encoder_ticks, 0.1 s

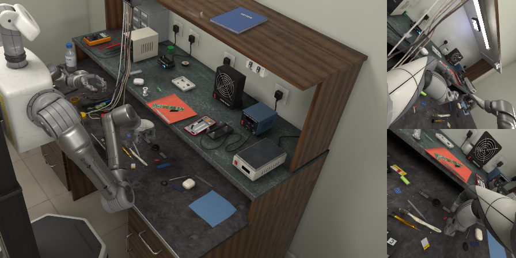R joints 16 24 -48 129 -3 -98 55, 495 -111 133, 0 0 -100, 100 2 0, 9, tips 17 33 122, 18 69 123, 7 47 80, -11 43 72. L joints -12 15 17 128 95 -64 32, 454 212 250, 0 -100 0, -100 0 0, 24, tips 15 -31 134, 25 -71 136, 6 -71 135, -11 -71 131. Torso joints 773. Base. Camera -277 -1241 1341, 53 56 -63, 77 -63 9
2227,2320,1507,3510,2019,936,2672,9,17,33,122,18,69,123,7,47,80,-11,43,72,1909,2218,2236,3505,3128,1318,2417,24,15,-31,134,25,-71,136,6,-71,135,-11,-71,131,773,0,0,2048

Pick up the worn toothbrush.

2226,2320,1506,3513,2017,935,2672,9,17,32,122,18,69,123,7,48,80,-11,44,71,1907,2217,2237,3507,3128,1319,2417,24,16,-30,135,25,-71,136,6,-71,136,-11,-71,131,773,25,7,2044
